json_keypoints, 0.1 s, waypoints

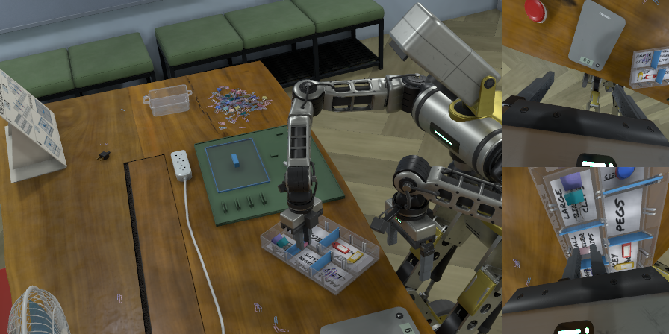R 475 -81 67, 0 0 -100, -93 -36 0, 18. L 397 282 280, 0 0 -100, 0 -100 0, 110. Base. Camera 979 1120 1238, -25 -78 -57, -92 37 -10
{"right": {"points": [475.3, -80.9, 186.6, 492.5, -74.0, 66.5, 457.1, -87.5, 66.7]}, "left": {"points": [397.3, 281.6, 400.5, 397.3, 216.6, 280.5, 397.4, 346.6, 280.5]}, "base": [0.0, 0.0, 0.000]}

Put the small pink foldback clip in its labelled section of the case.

{"right": {"points": [475.6, -81.9, 170.6, 484.4, -78.3, 50.6, 465.7, -85.4, 50.6]}, "left": {"points": [397.4, 280.8, 400.8, 397.5, 215.7, 280.8, 397.5, 345.7, 280.8]}, "base": [-1.0, 0.0, 0.000]}
